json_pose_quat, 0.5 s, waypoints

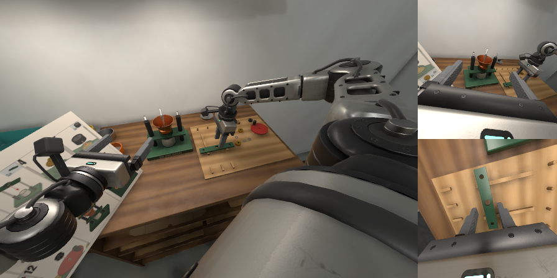R 384 -395 67, 8 15 -98, 88 -47 0, 44. L 431 -88 241, 63 -76 -17, -77 -64 0, 106. Base. Head -44 44. Camera 99 -57 501, 52 -50 -69, -70 -72 0
{"right": {"position": [0.384, -0.395, 0.067], "rotation": [0.044, -0.855, -0.511, -0.075], "gripper": 0.044}, "left": {"position": [0.431, -0.088, 0.241], "rotation": [0.274, 0.694, -0.322, 0.583], "gripper": 0.106}, "base": [0.000, 0.000, 0.000], "head": [-0.769, 0.768]}

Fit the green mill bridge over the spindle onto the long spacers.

{"right": {"position": [0.389, -0.389, 0.029], "rotation": [0.044, -0.854, -0.513, -0.075]}}
